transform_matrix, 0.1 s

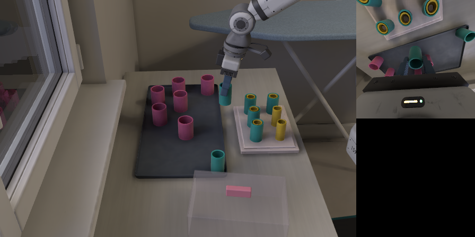R 539 -189 160, 17 -7 -98, 37 93 0, 36. Camera 796 889 821, -8 -82 -57, -99 13 -4
matrix: -0.915 0.366 0.168 0.539 0.360 0.931 -0.065 -0.189 -0.180 0.001 -0.984 0.160; gripper: 0.036

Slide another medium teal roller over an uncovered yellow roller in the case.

matrix: -0.899 0.407 0.164 0.489 0.400 0.914 -0.072 -0.181 -0.180 0.001 -0.984 0.171; gripper: 0.032
